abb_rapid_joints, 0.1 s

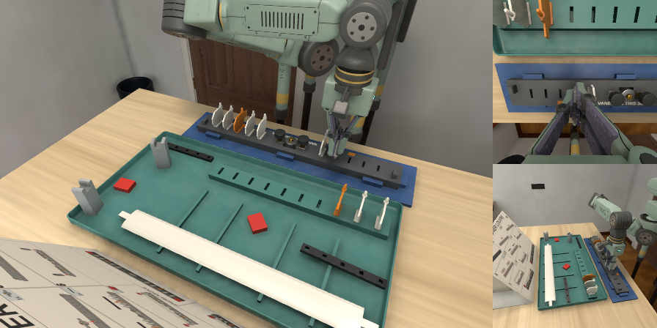R joints 37 111 -68 129 -60 93 91, 493 188 66, 0 0 -100, 12 -99 0, 2. Torso joints 577. Base. Camera 1009 312 468, -61 -42 -67, -55 83 -2
MoveAbsJ [36.6,111.1,-67.6,129.3,-59.5,92.7,91.0], vmax, fine, tool0;
g_MoveTo 1.7;
Set_torso [576.9];
Set_base [0.0,0.0,0.0];

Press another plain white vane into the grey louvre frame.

MoveAbsJ [36.6,110.9,-68.2,129.8,-60.2,92.2,91.1], vmax, fine, tool0;
g_MoveTo 0.0;
Set_base [-0.1,0.1,0.0];
